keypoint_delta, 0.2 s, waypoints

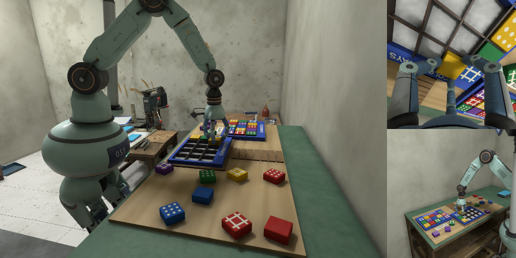R 78 314 882, 0 100 0, 27 0 96, 48, tips 0 -29 145, 29 16 146, -29 15 146. Base. Camera 366, -1 29 96, 100 5 0

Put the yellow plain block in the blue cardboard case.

R500505500504500514496500486t500512496i479491492m521492492
